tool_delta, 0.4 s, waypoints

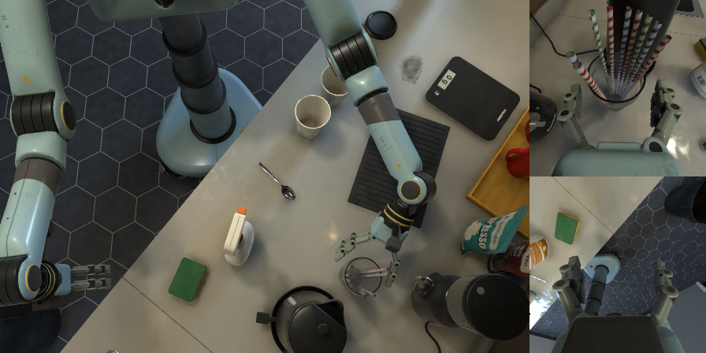R -377 881 -4, 0 100 0, -99 0 -13, 104. L 223 1000 18, -41 56 -72, -87 -1 49, 104. Camera 1120, 0 97 23, 100 0 0

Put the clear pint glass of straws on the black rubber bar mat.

R500500500500500500500 L500500527501500500500
